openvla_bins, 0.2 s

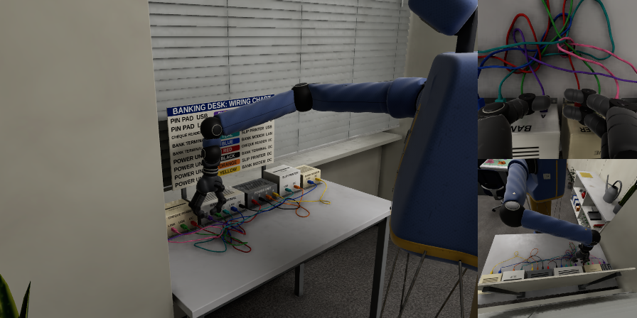R -125 228 1520, -8 96 28, -79 12 -60, 19, tips 0 -22 158, 15 20 159, -15 20 159. Camera 721, -2 -96 -29

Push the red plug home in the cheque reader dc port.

110 130 114 127 124 130 28 128 127 129 128 129 129 128 129 129
